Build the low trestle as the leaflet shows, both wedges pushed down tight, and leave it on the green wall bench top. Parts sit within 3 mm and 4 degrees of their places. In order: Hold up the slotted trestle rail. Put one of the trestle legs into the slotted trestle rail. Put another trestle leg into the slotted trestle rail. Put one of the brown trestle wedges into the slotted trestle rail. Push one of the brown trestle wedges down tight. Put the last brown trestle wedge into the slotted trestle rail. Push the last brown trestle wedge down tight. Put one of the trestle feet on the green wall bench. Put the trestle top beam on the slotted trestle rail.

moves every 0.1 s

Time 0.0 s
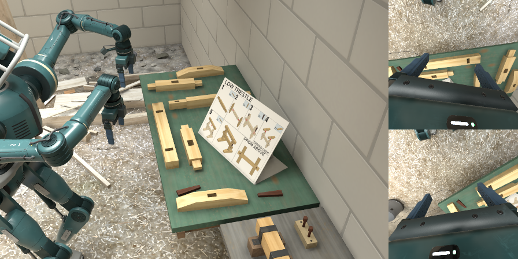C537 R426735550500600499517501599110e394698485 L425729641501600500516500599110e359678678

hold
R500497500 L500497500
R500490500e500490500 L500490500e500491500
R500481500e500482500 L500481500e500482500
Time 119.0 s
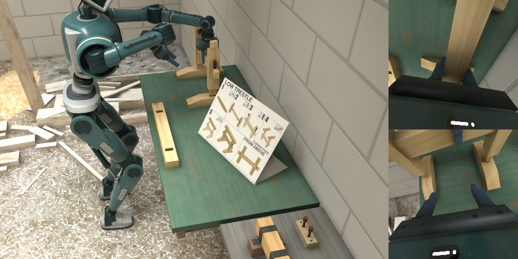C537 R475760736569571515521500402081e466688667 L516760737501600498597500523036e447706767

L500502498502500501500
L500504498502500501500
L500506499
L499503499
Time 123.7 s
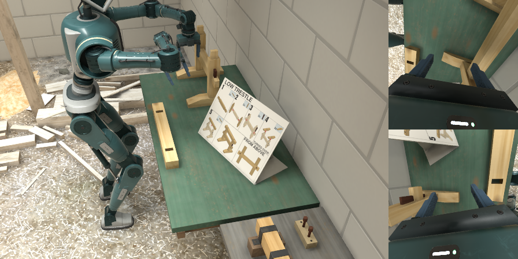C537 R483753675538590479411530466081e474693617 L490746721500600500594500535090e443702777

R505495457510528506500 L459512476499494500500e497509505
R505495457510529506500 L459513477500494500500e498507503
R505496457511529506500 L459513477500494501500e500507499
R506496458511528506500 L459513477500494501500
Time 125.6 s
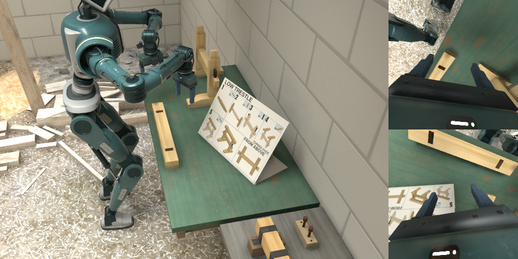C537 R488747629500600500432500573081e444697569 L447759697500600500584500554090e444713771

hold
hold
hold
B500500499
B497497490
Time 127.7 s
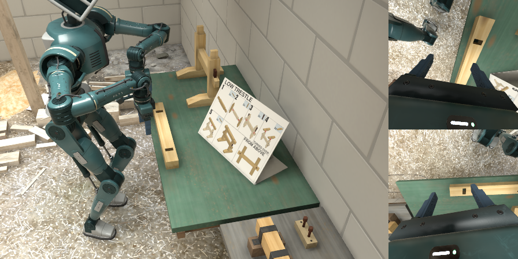C537 R449747576500600500462500592081e387697535 L437761654500600500598500521090e457713725

L534519496
L540522495
L540523495500499500500
L535520495
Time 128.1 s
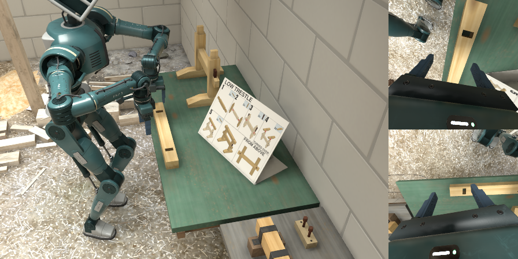C537 R449747576500600500462500592081e387697535 L452770652500600500598500522090e456716726

L527515496
L519510497
L510506498
hold
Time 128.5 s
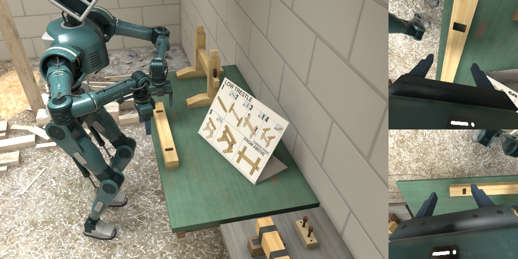C537 R449747576500600500462500592081e387697535 L459773651500600500598500522090e456718725

L500500500
hold
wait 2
L502508489
L505517478
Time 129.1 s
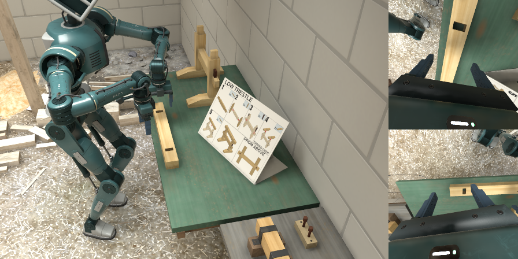C537 R449747576500600500462500592081e387697535 L460774649500600500598500522090e456718724

L507527466
L509530461
L508531465
L507529473
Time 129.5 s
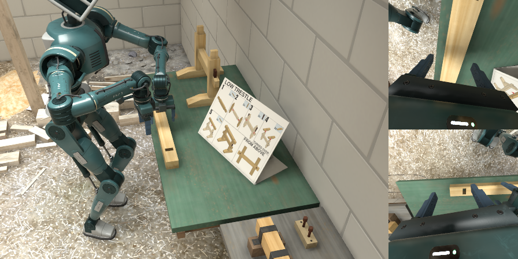C537 R449747575500600500462500592081e387697535 L463786635499600501598500522090e453724708

L504524485e493508483
L501520494e496506493
L500517499
L500515500
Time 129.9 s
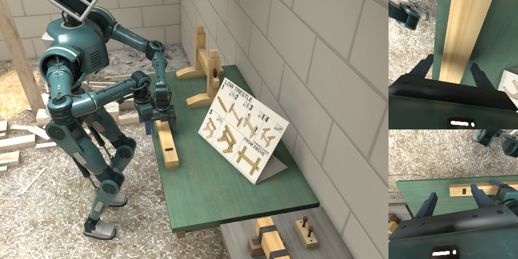C537 R449748576500600500462500592081e387697535 L464795631500600501598500522090e450727703

L500513500
L500512500
L500512500
L500511500
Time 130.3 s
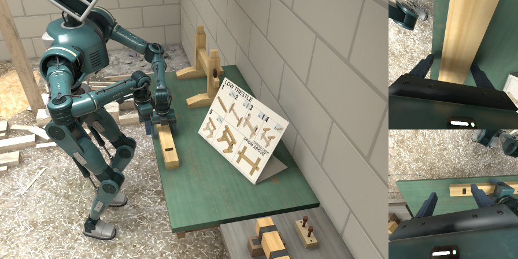C537 R449747576500600500462500592081e387697535 L464800631500600500598500522090e449730702

L500508500
hold
hold
hold
L500500500500500500460
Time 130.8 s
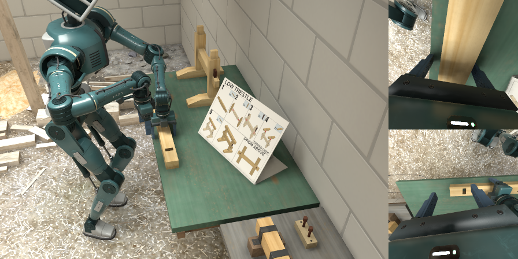C537 R449747576500600500462500592081e387697535 L464803631500600500598500522090e449731702

L500500500500500500460
L500500500500500500460
L500500500500500500460
L500500500500500500460
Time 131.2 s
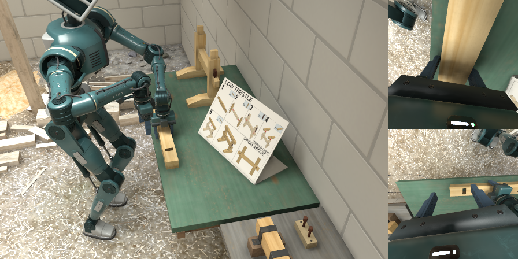C537 R449747576500600500462500592081e387697535 L464803631500600500598500522059e449731702

L500500500500500500460
L499500500500500500460
L499500500500500500490
L499500500500500500490
L500500500500500500490
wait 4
R504499513502500497460 L500485500
